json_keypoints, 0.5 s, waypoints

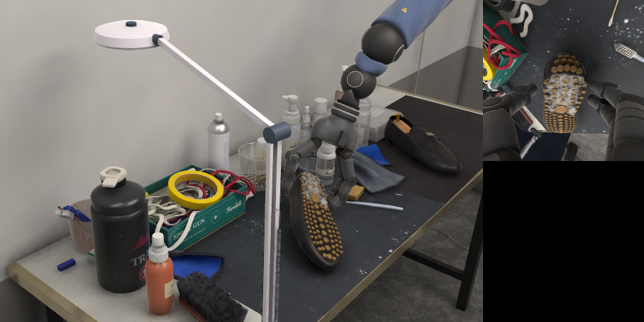R 739 -408 824, 38 26 -89, -91 -4 -41, 95, tips 0 -60 177, 15 57 178, -15 57 178. Camera 1010 765 1493, -9 -89 -45, -100 8 3
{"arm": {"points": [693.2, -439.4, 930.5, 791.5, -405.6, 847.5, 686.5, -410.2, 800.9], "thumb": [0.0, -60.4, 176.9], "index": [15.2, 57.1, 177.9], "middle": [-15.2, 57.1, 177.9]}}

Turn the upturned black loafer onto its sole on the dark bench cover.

{"arm": {"points": [699.2, -435.6, 916.6, 796.2, -401.9, 833.2, 694.5, -406.2, 787.7], "thumb": [0.0, -58.1, 176.4], "index": [15.2, 56.3, 178.1], "middle": [-15.2, 56.3, 178.1]}}
